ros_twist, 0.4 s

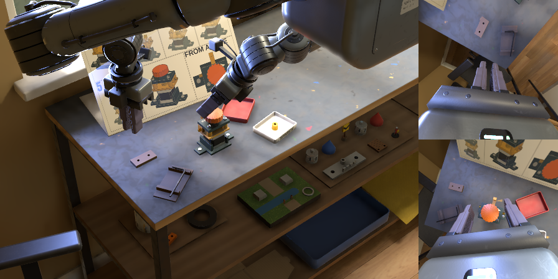R 425 26 130, 53 25 -81, 43 -90 0, 68. L 421 243 177, 0 0 -100, -94 -35 0, 13. Base. Camera -629 799 1148, 61 -44 -66, -60 -80 -2

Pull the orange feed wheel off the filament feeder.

right_twist: {linear: {x: -0.001, y: -0.001, z: -0.051}, angular: {x: 0.00, y: 0.00, z: -0.01}}
right_gripper: {position: 0.028}
left_twist: {linear: {x: 0.000, y: 0.000, z: 0.000}, angular: {x: 0.00, y: 0.00, z: 0.00}}
left_gripper: {position: 0.013}
cmd_vel: {linear: {x: 0.000, y: 0.000}, angular: {z: 0.000}}
